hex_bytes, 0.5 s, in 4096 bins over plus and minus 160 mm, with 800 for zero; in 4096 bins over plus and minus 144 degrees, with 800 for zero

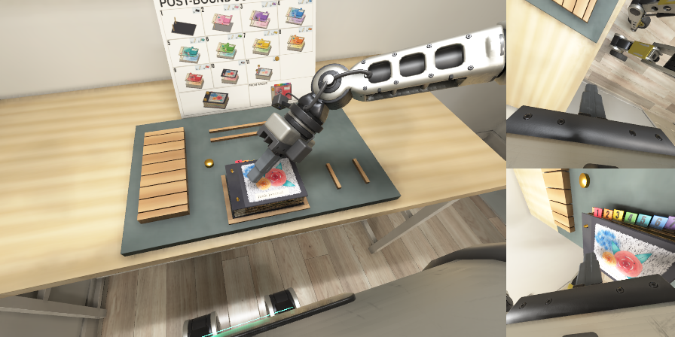R 4 372 251, -62 69 -37, 58 72 37, 0. L -324 246 87, 0 100 0, 46 0 -89, 0. Base. Head -15 54. Camera 1246, 0 81 58, 100 0 0

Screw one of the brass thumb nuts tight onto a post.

8A57A09827F27F27FAFF7800800800800800800FFF800800800800800
